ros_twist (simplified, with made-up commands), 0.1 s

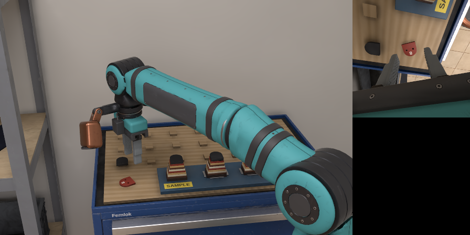R 394 507 99, 0 -1 -100, -70 -72 1, 48. Base. Camera -551 118 705, 86 24 -44, 27 -96 -1

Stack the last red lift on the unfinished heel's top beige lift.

twist: {linear: {x: -0.008, y: 0.012, z: -0.106}, angular: {x: 0.00, y: 0.00, z: 0.00}}
gripper: {position: 0.048}
cmd_vel: {linear: {x: 0.000, y: 0.000}, angular: {z: 0.00}}
